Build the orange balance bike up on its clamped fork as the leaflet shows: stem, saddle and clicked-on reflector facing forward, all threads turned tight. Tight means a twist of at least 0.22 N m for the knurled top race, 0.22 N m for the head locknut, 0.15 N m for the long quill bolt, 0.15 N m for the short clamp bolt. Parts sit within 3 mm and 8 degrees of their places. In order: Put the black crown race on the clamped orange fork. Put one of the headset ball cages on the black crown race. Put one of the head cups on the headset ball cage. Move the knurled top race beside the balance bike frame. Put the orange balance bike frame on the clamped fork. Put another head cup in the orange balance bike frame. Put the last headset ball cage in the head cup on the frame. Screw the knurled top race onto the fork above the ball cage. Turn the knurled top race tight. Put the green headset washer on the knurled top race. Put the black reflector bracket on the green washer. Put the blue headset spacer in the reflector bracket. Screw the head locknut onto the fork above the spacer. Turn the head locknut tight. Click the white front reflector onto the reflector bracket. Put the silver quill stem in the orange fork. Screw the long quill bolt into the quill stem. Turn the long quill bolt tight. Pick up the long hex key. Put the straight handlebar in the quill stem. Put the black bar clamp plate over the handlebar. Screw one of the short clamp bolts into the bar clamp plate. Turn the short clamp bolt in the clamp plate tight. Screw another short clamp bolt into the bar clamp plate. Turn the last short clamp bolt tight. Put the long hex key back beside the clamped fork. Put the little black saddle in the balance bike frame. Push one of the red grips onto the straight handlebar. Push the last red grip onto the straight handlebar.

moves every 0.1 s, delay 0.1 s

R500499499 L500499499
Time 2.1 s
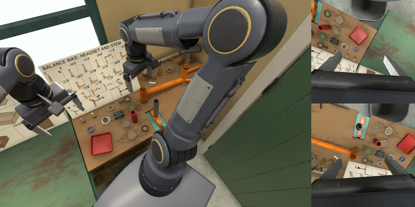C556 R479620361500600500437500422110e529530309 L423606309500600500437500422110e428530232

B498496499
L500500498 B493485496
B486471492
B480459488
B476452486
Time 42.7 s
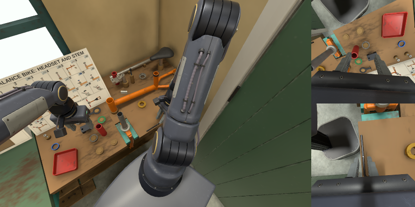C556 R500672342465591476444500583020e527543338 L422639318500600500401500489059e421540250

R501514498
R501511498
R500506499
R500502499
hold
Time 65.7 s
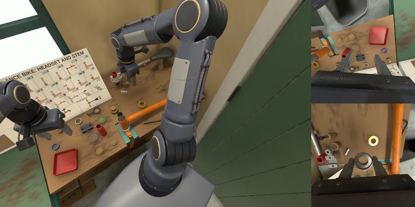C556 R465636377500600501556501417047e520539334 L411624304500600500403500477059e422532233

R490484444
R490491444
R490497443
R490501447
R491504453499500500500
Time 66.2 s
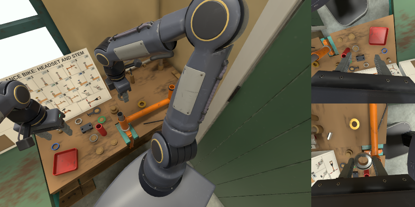C556 R460630348500600501556501417047e523533321 L411624304500600500403500477059e422532233

R494508467
R497510483
R499507494
R500502498
hold
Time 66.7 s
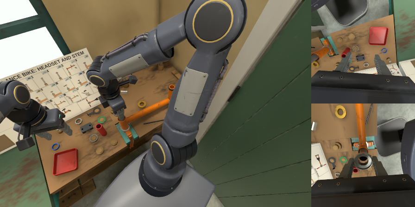C556 R457634333500600500556500417047e522533321 L411624304500600500403500477059e422532233

hold
R500500499
R500502499
R501504499
R501505499
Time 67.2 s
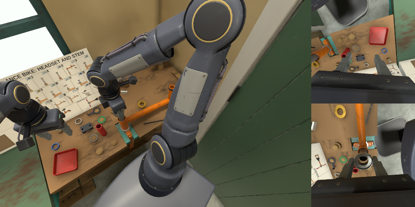C556 R457634333500600500556500417047e522533321 L411624304500600500403500477059e422532233

R500505499
R500505499
R500504499
R500504499
R500504499
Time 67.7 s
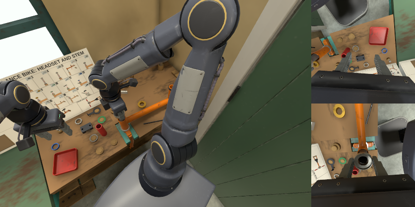C556 R457637333500600500556500417047e520533323 L411624304500600500403500477059e422532233

R500504499
R500505499
R500505499
R500504499
R500504499
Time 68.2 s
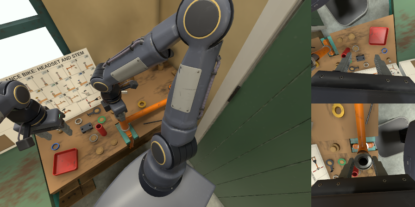C556 R457640333500600500556500417047e519534325 L411624304500600500403500477059e421532233

R500505499
R500505499
R500504499e498503507
R500504499
R500505499
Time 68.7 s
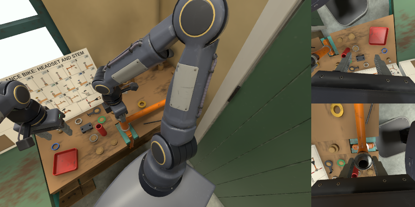C556 R457643333500600500556500417047e518535327 L411624304500600500403500477059e421532233

R500505499
R500504499
R500504499
R500505499
R500505499
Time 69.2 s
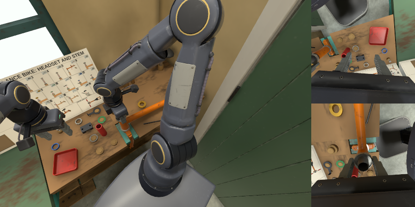C556 R457646333500600500556500417047e516536330 L411624304500600500403500477059e421532233

R500504499
R500505498
R500504498
hold
R500499499
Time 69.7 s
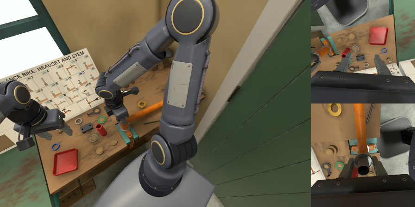C556 R457649333500600500556500417047e515537331 L411624304500600500403500477059e421532233

hold
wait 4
R500499499500500500512
hold
hold
hold
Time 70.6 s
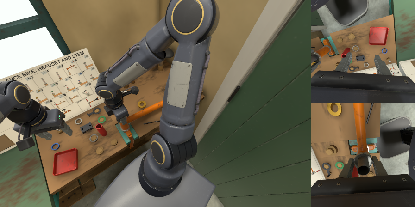C556 R457649333500600500556500417048e515537332 L411624304500600500403500477059e422532233

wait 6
R501500498
hold
hold
hold
R500487499 L501498502500492500496
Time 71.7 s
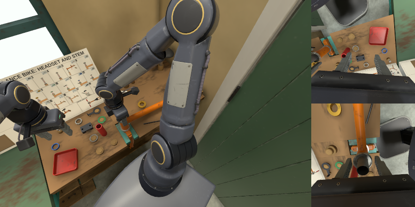C556 R457649333500600500556500417059e515537332 L411624304500600500403500477059e422532233

R501475500500501500500 L502499505500482500500
R506467505500505500500 L504511508500474500500
R512468513500511500500 L505524510500468500500
R521477525500522500500 L505530512500465500500
R528488534500532500500 L505531512501465500500
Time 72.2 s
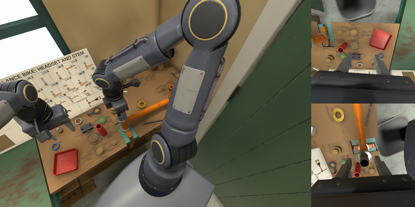C556 R459637336500600500549500413059e522533322 L413629308500600500417500444055e424534239

R529496535500537500500 L505532512501465500500
R525500531500538500500 L504534512500465500500
R524502528500539499500 L505541515500466500500
R523503527500538499500 L506546517501468500500
R523504527501538500500 L506545516501471500500
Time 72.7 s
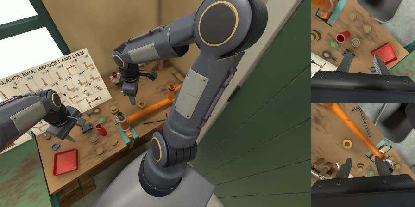C556 R473634353500600500484500401059e526532315 L415648315500600499469500405055e429540256

R524504529501538500500 L505542514501475500500
R526505530500535500500 L504531509501484500500
R526507531500530500500 L502521503500492500500
R521506525501522500500 L501510500
R514504516501514499500 L500503499501499500500
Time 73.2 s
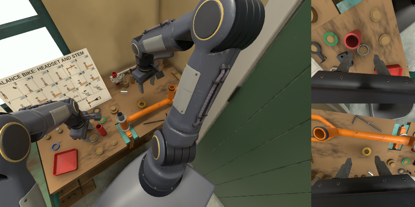C556 R487638370500600499427499432059e525533319 L417668321500600500507500400055e433552270

R507501507501507499500
hold
hold
hold
hold
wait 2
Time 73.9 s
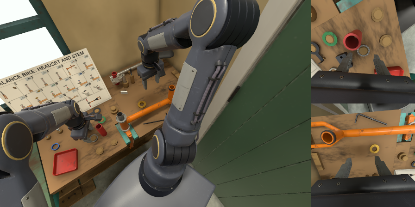C556 R491639374500600500418501443059e525534321 L417669321500600500507500400055e433552270

hold
L501506499
L501513499
L500516498
L500516498
L500515498
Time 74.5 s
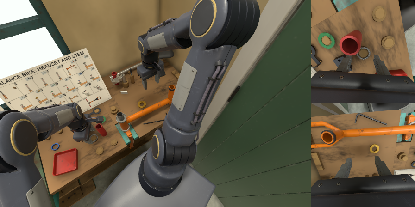C556 R490639374500600500418501442059e525534321 L417674321500600500507500400055e432554273

L501512499
L501506499
L500501499
hold
L500499499500500500474
L500499499
hold
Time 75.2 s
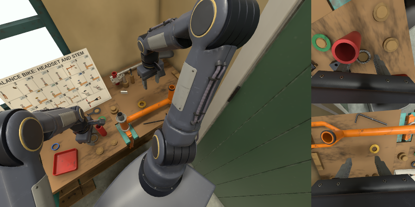C556 R491639374500600500418501442059e525534321 L418679321500600500507500400055e432558275

hold
hold
hold
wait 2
L500490499
L500478499500502500500
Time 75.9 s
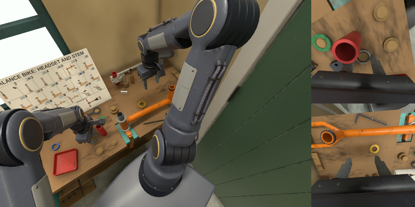C556 R491639374500600500418501442059e525534321 L417679321500600500507500400040e432558275

L501465499500506500500
L502458499500511500500
L504451500500515500500
L507448501500517500500
L518451504500522501500
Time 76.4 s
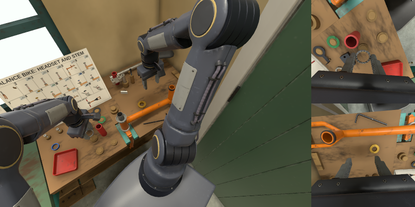C556 R491639374500600500418501442059e525534321 L418660322500600501492501400040e432547266

L530457507499526501500
R500499499 L539464510499529500500
L543470512500530500500
L546472513500531500500
L546475513500530500500
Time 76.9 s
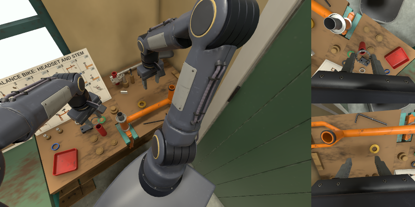C556 R490639374500600500418501443059e525534321 L434638326500600500446500416040e437540258

L544488512500524500500
L539501510500517499500
L527509507500510499500
L514511503500505500500
L505507500
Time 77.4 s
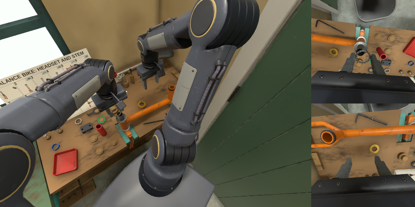C556 R490639374500600500418501442059e525534321 L455633332500600500418500442040e443543262

hold
hold
hold
L500502499
L501504499
L501505499
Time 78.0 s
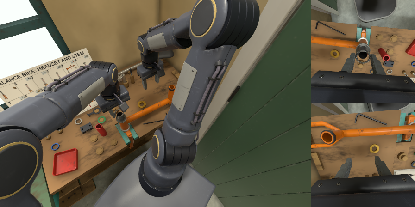C556 R490639374500600500418501442059e525534321 L457636333500600500417500444040e444544263

L500504498
L500505498
L500505499
L500505499
L500504499
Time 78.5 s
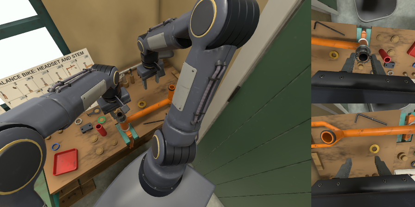C556 R490639374500600500418501442059e525534321 L457639333500600500417499444040e444545264

L500504498
L500504498
L500505499
L500505499
L500505499
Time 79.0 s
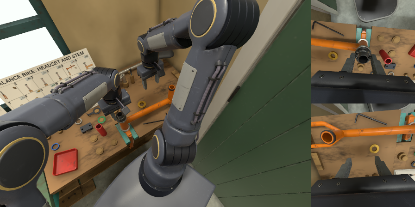C556 R490639374500600500418501442059e525534321 L457642333500600500417500444040e445546265

L500505499
L500505498
L500504498
L500504499
L500504499
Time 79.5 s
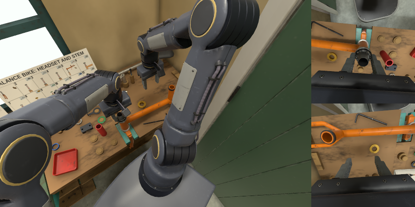C556 R490639374500600500418501442059e525534321 L457645333500600500417500444040e445546266

hold
hold
hold
L501500499501500500512
hold
hold
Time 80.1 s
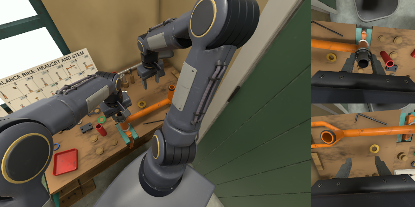C556 R490639374500600500418501442059e525534321 L457646333500600500417500444040e445547267

hold
hold
hold
hold
hold
R497499498500490500503 L500486498
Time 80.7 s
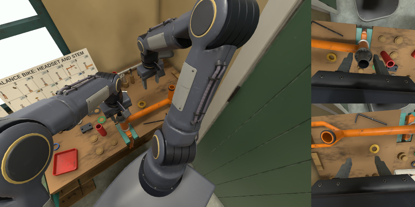C556 R490639374500600500418501442059e525534321 L457646333500600500417500444052e445547267

R493502497500479500500 L498474498
R489514496500470500500 L488469495500502500500
R486528496500465500500 L475473490499505500500
R484535496500462500500 L458486486500508500500
R483538495500462500500e494518533 L447498482500510500500
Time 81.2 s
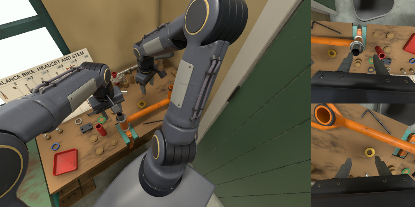C556 R485647373500600500454500411062e523536327 L450634331500600500415500448052e441542261

R481542494500465500500 L440504480500511500500
R481543495500470501500 L441505480500511500500
R485535496500480501500 L441505480500509500500
R492524497501489500500 L442505480500507500500
R497511498 L446505481500506500500
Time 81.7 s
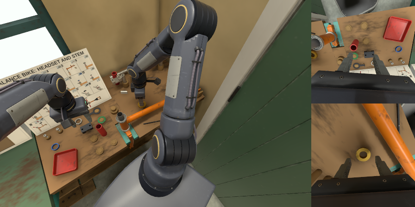C556 R476668371500600499505499400062e518547345 L418637321501600500406501465052e424540252

L451505483500505501500
R501499499 L464504488500504501500
L477502492
L489500495500501500500
L497499497
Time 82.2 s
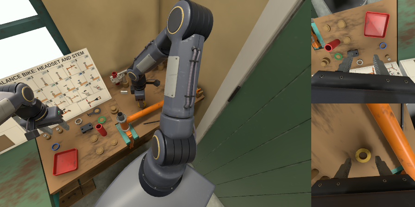C556 R476670371500600500507500400062e517549347 L399639315500600500404500472052e414542248

hold
hold
R500506499
R500513499
R499516499
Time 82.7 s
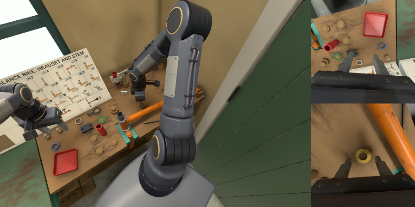C556 R476672371500600500507500400062e516549348 L398639315500600500404500472052e413542248

R500516499
R500514499
R500511499
R500506499
hold
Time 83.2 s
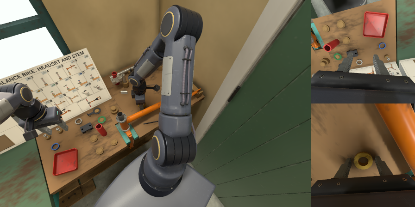C556 R476679372500600500507500400062e513554352 L398639315500600500404500472052e413542248

hold
R500499499500500500474
hold
hold
hold
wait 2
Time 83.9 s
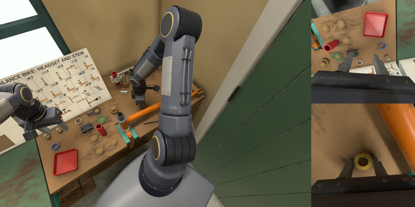C556 R476680372500600500507500400047e513555353 L398639315500600500404500472052e413542248

hold
hold
R500488498500499500500
R499475495500496500500
R495463487500488500500
R490455478500479500500
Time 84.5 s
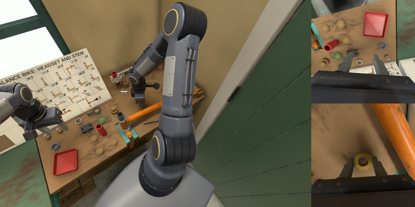C556 R476673370500600500512500401046e515551350 L398639315500600500404500472052e413542247

R487450473500474500500
R487449471500472500500
R486448469500469500500
R485452468499467500500
R485461468499464500500
